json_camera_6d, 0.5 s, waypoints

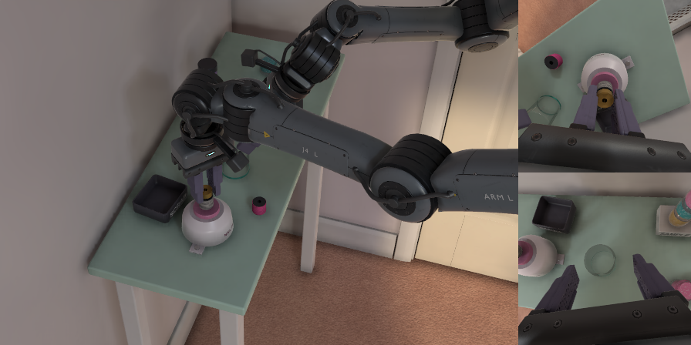R -22 -80 1478, -57 56 60, 4 -71 70, 80. L -93 30 1364, -1 70 71, -85 38 -38, 24. Base. Camera 1094, 1 -70 -71
{"right": {"position": [-0.022, -0.080, 1.478], "rotation": [-0.822, -0.424, -0.380, 0.041, -0.710, 0.703], "gripper": 0.080}, "left": {"position": [-0.093, 0.030, 1.364], "rotation": [0.534, 0.605, -0.591, -0.846, 0.376, -0.379], "gripper": 0.024}, "base": [0.000, 0.000, 0.000]}

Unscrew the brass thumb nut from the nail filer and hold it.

{"right": {"position": [-0.022, -0.080, 1.478], "rotation": [-0.822, -0.424, -0.380, 0.041, -0.709, 0.704], "gripper": 0.080}, "left": {"position": [-0.093, 0.029, 1.364], "rotation": [0.986, -0.115, 0.122, 0.167, 0.703, -0.692], "gripper": 0.000}, "base": [0.000, 0.000, 0.000]}
